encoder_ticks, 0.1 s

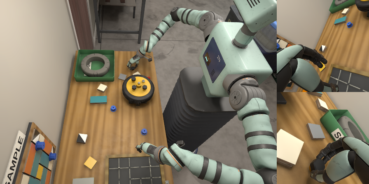R joints 27 66 -65 99 35 -35 63, 413 -316 878, 0 0 -100, 97 25 0, 23, tips 13 21 104, 20 56 105, 5 56 105. L joints 10 89 -18 113 106 -53 3, 399 375 1103, 0 0 -100, -83 56 1, 47, tips 13 -9 105, 20 -69 106, 6 -69 105. Torso joints 408. Base. Camera 522 587 1898, -11 -55 -83, -99 6 9
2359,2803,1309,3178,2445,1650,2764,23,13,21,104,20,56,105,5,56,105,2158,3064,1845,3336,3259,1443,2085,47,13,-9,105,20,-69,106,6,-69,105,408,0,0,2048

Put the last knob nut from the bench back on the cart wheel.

2379,2831,1296,3210,2461,1642,2773,7,13,34,101,19,50,103,5,50,103,2156,3067,1847,3337,3261,1444,2085,47,13,-10,105,20,-68,106,5,-68,105,407,0,0,2048
